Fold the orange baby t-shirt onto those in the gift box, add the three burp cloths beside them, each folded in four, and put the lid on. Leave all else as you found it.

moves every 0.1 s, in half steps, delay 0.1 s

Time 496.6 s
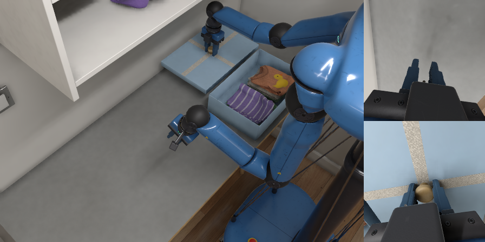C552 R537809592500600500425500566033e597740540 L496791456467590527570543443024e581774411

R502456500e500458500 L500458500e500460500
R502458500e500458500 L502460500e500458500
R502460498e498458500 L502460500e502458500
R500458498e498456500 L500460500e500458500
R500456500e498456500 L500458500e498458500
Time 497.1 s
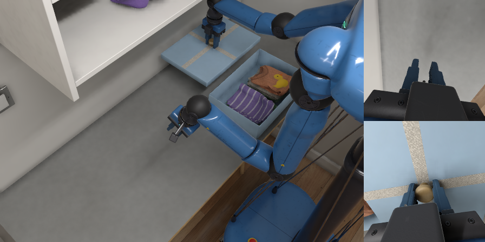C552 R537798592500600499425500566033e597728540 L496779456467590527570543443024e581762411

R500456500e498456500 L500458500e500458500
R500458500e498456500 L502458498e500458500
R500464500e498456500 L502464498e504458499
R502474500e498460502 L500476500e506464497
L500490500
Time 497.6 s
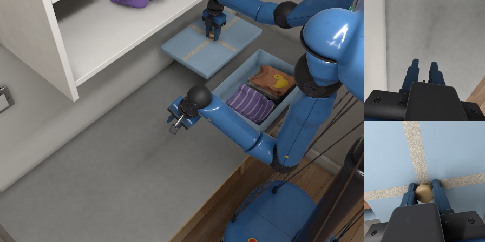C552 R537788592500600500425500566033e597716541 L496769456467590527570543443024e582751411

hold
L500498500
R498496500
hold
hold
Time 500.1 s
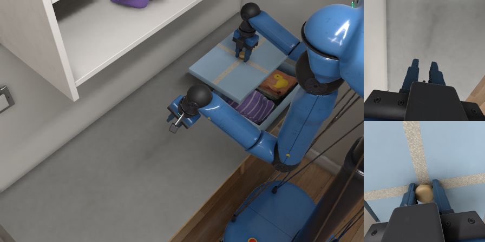C552 R570791559500600500424500565033e631747510 L496769456467590527570543443024e582750411

R534508465500498500500
R534508463
R534510463
R534512465
R533514468
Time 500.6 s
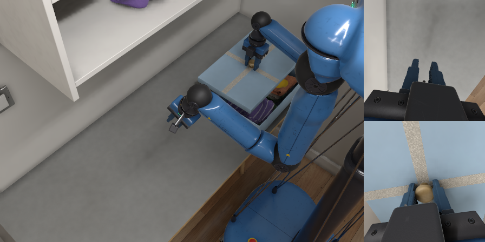C552 R579794549500600500424500565033e641750501 L496769456467590527570543443024e582750411

R531514468
R527518473
R524520475
R519518480
R516516485
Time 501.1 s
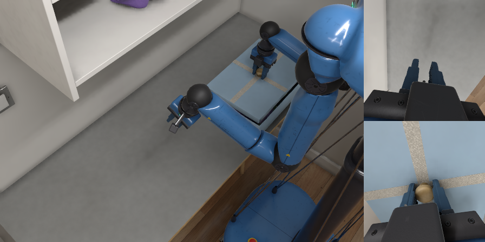C552 R586798542500600500424500565033e649750495 L496769456467590527570543443024e582750411

R509510492
hold
hold
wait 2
R500500498
R500504498
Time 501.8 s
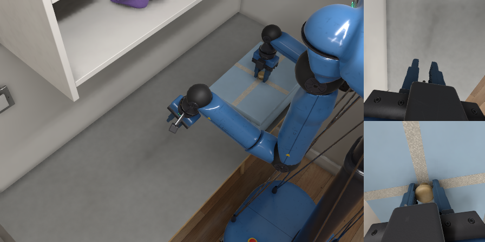C552 R587800541500600500424500565033e651750494 L496769456467590527570543443024e582750411

R500508498
R500510498
R500510498
R500508500
R500508500
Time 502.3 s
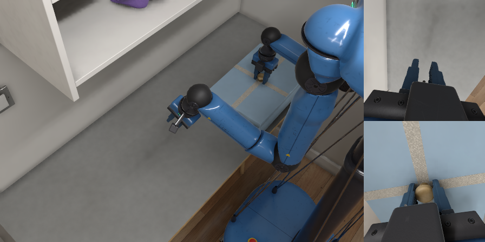C552 R587803541500600500424500565033e651750493 L496769456467590527570543443024e582750411

R500508500
R500510500
R500510500
R500508500
R502508500
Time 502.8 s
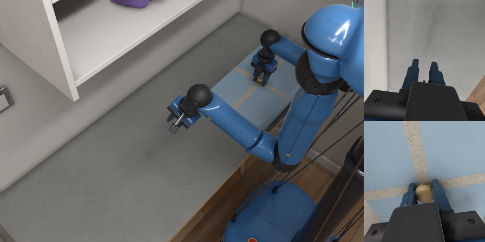C552 R587806541500600500424500565033e651750493 L496769456467590527570543443024e582750411

R502510500
R500510500
R500508500
R500508500
R500510500
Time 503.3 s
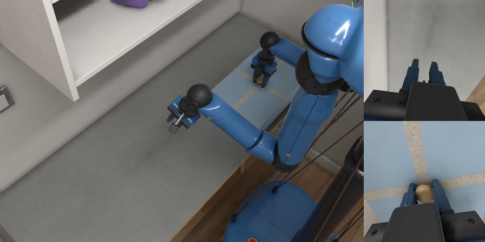C552 R587808541500600500424500565033e652750493 L496769456467590527570543443024e582750411

R500498500
hold
hold
hold
hold
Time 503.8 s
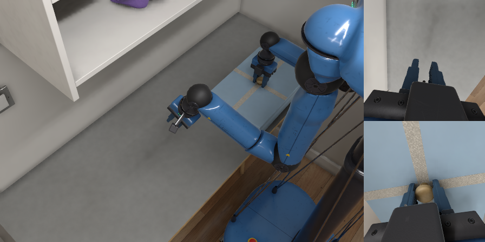C552 R587808541500600500424500565033e652750493 L496769456467590527570543443024e582750411

hold
R502500500
R500504500
R500506500
R500508500
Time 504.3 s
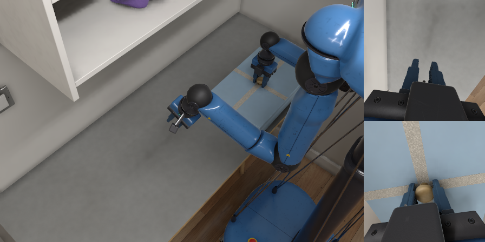C552 R587808541500600500424500565033e652750493 L496769456467590527570543443024e582750411

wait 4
R500506500
hold
hold
hold
R500502500500500500531
R500504500
hold
hold
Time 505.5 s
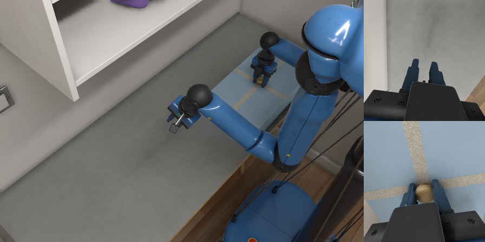C552 R587808541500600500424500565046e652750493 L496769456467590527570543443024e582750411

hold
hold
hold
hold
hold
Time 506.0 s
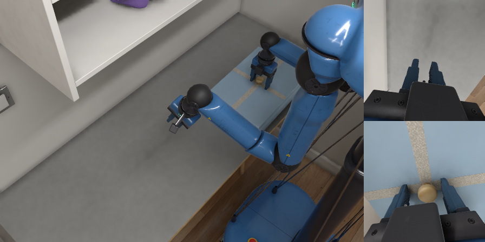C552 R587808541500600500424500565063e652750493 L496769456467590527570543443024e582750411

R500492502
R500480502
R498466502
R498456500
R500450500
R502448500
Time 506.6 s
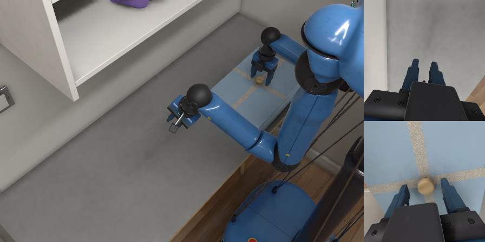C552 R587801541500600500424500565064e651750494 L496769456467590527570543443024e582750411

R506448501503500506500
R513448502508500511500
R519448503513500514500
R523450504515500517500
R525450505516498519500
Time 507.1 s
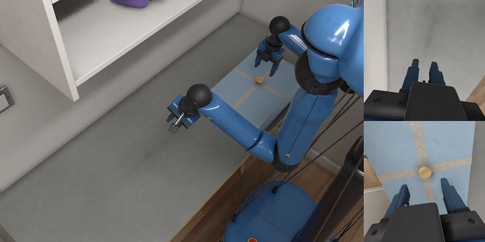C552 R590785542491599507424488564064e657750489 L496769456467590527570543443024e582750411

R525452505515498517500
R525454505515500516500
R527456505513500516500
R528460507513500516500
R526464507512502512500
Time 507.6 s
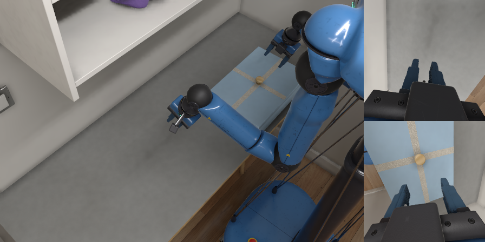C552 R597773543475595521427467560064e666748479 L496769456467590527570543443024e582750411

R521472504510500510500
R517480503508500509500
R509490502
R502496502
hold
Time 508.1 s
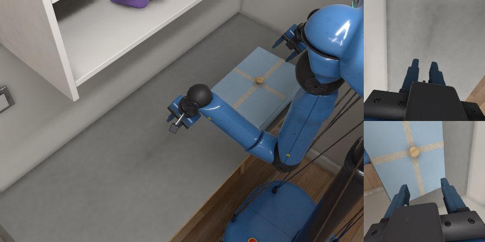C552 R602767544468591527430458558064e669746473 L496769456467590527570543443024e582750411

hold
hold
hold
hold
hold
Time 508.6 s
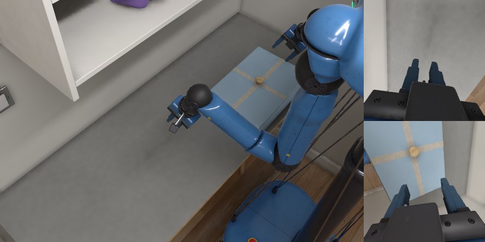C552 R602767544468591527430458558064e669746473 L496769456467590527570543443024e582750411

hold
hold
hold
hold
hold
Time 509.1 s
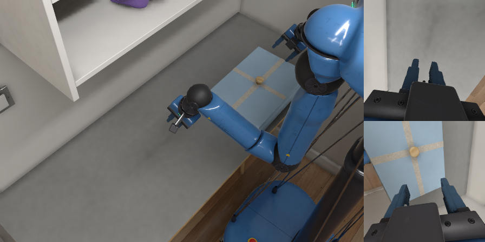C552 R602767544468591527430458558064e669746473 L496769456467590527570543443024e582750411

hold
hold
hold
hold
hold
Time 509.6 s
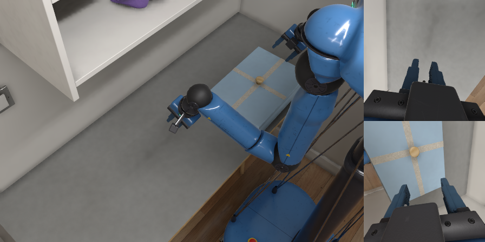C552 R602767544468591527430458558064e669746473 L496769456467590527570543443024e582750411

done
